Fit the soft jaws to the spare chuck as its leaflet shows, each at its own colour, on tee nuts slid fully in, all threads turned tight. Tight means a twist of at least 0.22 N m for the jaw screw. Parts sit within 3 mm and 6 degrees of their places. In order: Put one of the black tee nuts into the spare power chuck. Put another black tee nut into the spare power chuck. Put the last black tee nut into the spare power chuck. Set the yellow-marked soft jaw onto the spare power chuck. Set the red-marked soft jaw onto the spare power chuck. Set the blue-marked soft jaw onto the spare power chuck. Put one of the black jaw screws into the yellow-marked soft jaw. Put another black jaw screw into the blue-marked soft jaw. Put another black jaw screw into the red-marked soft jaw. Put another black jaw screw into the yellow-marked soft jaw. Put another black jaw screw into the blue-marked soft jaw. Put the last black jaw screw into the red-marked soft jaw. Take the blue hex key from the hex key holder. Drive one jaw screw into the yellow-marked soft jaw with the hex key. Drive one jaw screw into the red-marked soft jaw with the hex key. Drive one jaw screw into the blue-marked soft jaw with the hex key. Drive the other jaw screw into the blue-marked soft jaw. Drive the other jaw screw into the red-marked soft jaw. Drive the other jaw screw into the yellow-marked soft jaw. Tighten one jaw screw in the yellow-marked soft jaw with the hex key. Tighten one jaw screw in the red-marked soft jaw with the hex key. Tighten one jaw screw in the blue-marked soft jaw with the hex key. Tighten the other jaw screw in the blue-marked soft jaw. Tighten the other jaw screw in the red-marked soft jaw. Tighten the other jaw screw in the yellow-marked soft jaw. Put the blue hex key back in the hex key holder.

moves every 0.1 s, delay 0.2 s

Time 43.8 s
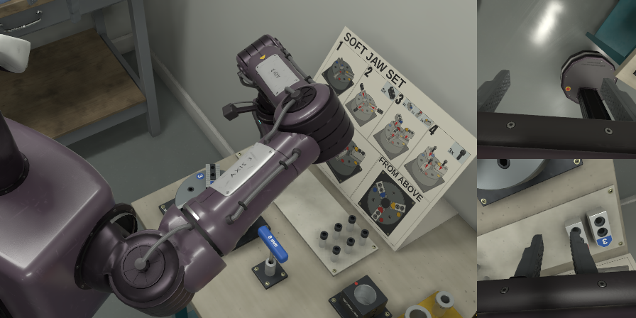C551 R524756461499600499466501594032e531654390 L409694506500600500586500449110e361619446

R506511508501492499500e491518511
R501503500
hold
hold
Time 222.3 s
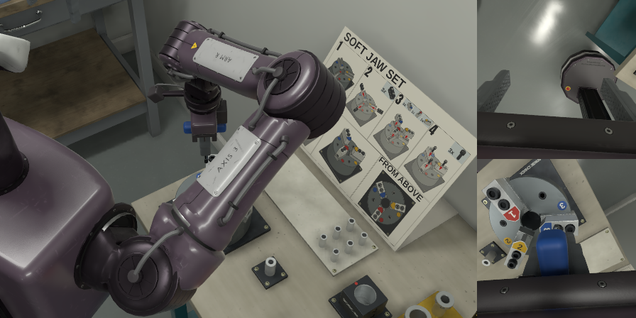C551 R489732444500600500483500598020e525635384 L409694506500600500586500449110e361619446

R491499481500445500500e494487492
R492500481500445500500e494488492
R491499480500444500500e494488492
R491499480500444500500e493488492
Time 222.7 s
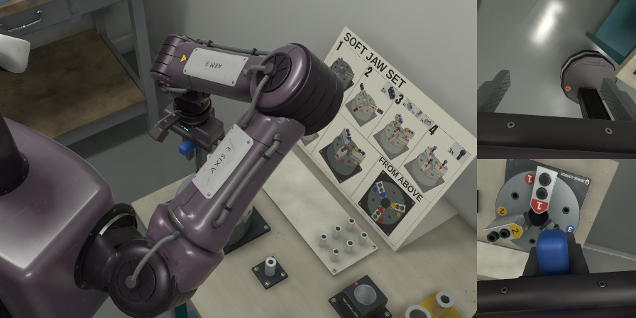C551 R484732436500600500414500551020e522628380 L409694506500600500586500449110e361619446

R491499481500445500500e492488493
R492499483500444500500e491488493
R493499484500444500500e491489494
R494499486500445500500e490490494
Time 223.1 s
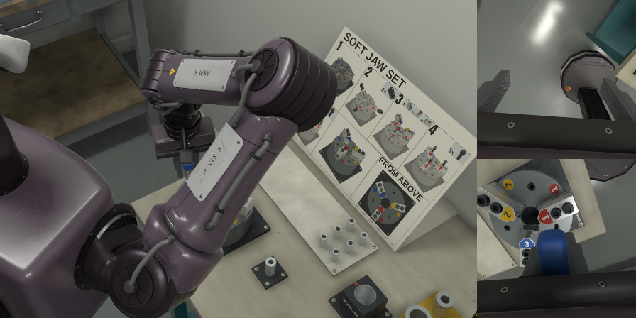C551 R480732428500600500405500468020e519622376 L409694506500600500586500449110e361619446

R496499489500445500500e489490495
R497500493499444500500e496497499
R498499495500444500500e500500501
R500500497500445500500e500501501
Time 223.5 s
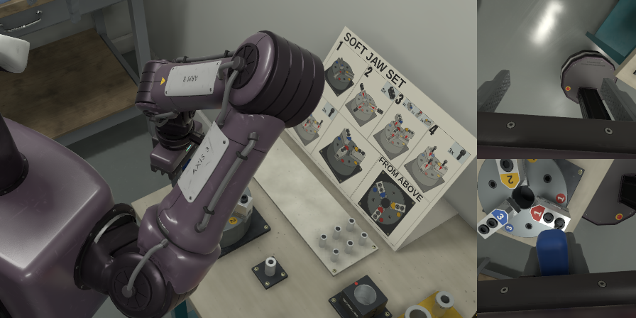C551 R478732424500600501463501407020e515617373 L409694506500600500586500449110e361619447

R500501499500444500500e500502502
R500501499500444500500
R500500498500449500500
R500500498500469500500
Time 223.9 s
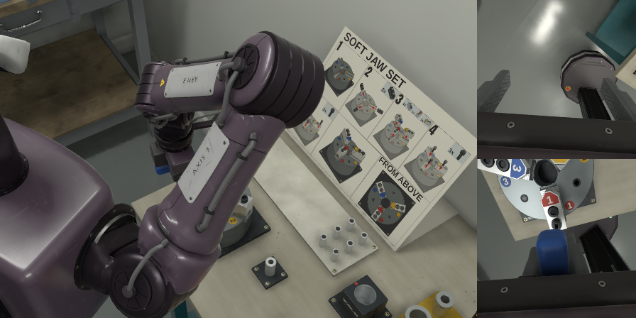C551 R477733423500600500546500411020e515617373 L409694506500600500586500449110e361620447

R500500499500489500500
hold
hold
R501499498500500500500
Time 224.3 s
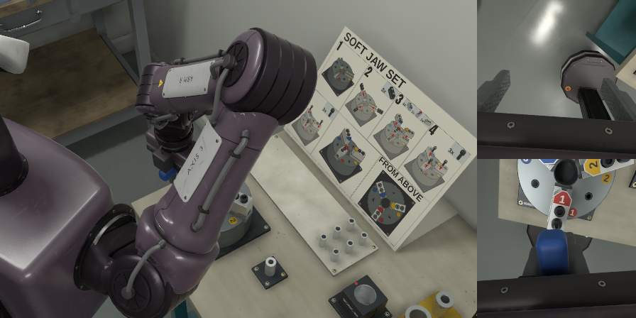C551 R477733423500600500577500436020e512616372 L409694506500600500586500449110e361619446

hold
hold
R500501498
R500503498
R500505499
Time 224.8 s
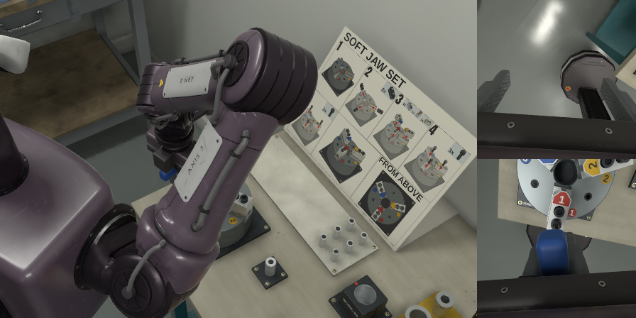C551 R478733423500600500577500436020e512616372 L409694506500600500586500449110e361619446

R501505499
hold
hold
R500499498
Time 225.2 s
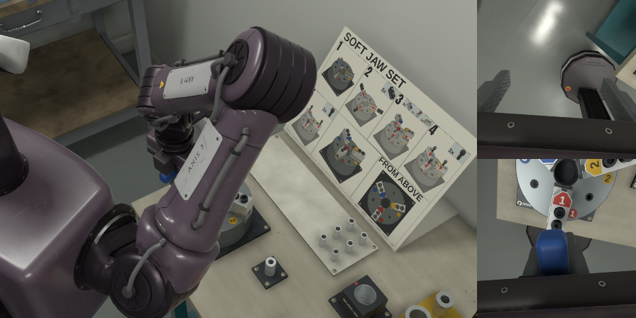C551 R477735423500600500577500436020e513617374 L409694506500600500586500449110e361619446

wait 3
R500499499
hold
R500500499
hold
hold
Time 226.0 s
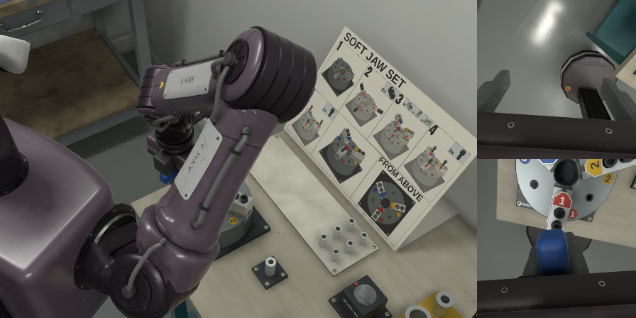C551 R477735423500600500576500436020e512617374 L409694506500600500586500449110e361619446

R500499499500524500500
R501499498500549500500e510508504
R501499498501556500500
R500499498501557500500
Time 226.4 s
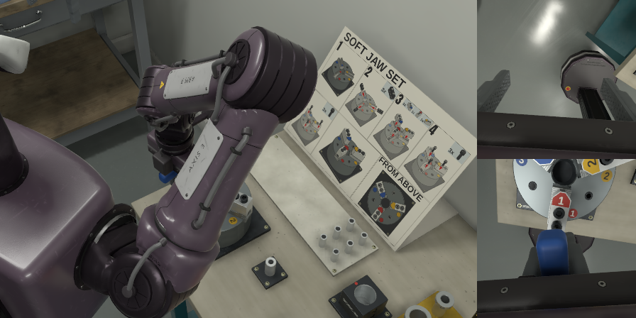C551 R477736423500600500566500425020e514618375 L409694506500600500586500449110e361619446

R500499498500557500500e511511504
R500499499500557501500
R500500499501557500500e510511503
R500499498501558500500
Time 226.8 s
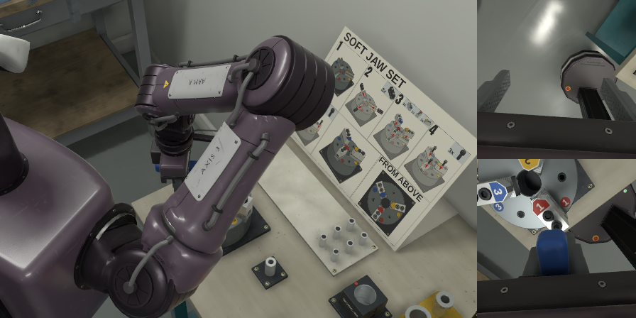C551 R478736423500600500484500401020e519622376 L409694506500600500586500449110e361619447

R500499498500558500500e509510503
R500500499500558500500
R500500499500557500500
R501499499500557500500e508510503
